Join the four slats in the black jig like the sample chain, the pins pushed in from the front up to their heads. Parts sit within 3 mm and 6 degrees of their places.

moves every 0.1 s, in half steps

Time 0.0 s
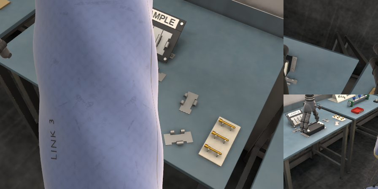C554 R396630384501600500404501529152t500408677i515590678m485590678e488525325

R499498498
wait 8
R503498496t500501500i500499500m500499500
R519502493500506500500t500509500i500491500m500491500
R541508488500510500500t500512500i500488500m500488500
R571514481500516500500t500511500i500489500m500489500e573504503
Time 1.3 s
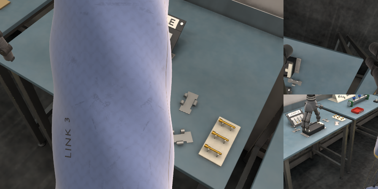C554 R402632382501600500406501534139t500418677i515580679m485580679e493525325

R594518476500522500500t500509499i500490499m500490499e587486485
R605522473500526500500t500507500i500489500m500489500e597486479
R609522471500528500500t500506500i500489500m500489500e605502486
R611524472500528500500t500506500i500489500m500489500e612516490
R612524474498528501500t500507500i500489500m500489500e610520486
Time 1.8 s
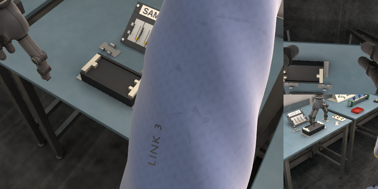C554 R431638375500600501417500556112t500429677i515564678m485564678e520524321

R610524473497528499500t500507500i500489500m500489500e604520483
R607522472499528498500t500508500i500489500m500489500e600520480
R607524472499528498500t500508500i500488500m500488500e600522476
R608524474499526498500t500509500i500488497m500488497e597522470
R610524473499528498500t500509499i500488491m500488491e596524464
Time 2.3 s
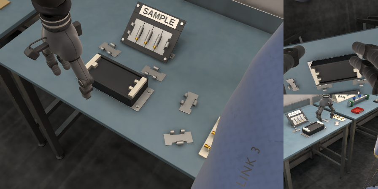C554 R461645368500600500434500575083t500441677i515546677m485546677e549529313

R610524473499528498500t500509500i500488486m500488486e594524460
R608524474499528498500t500509500i500495493m500495493e593526457
R608524474499528498500t500512493i500497493m500497493e591528453
R608526474499526498500t500512489e587530451
R607528472499526498500t500510489i500500498m500500498e585532447
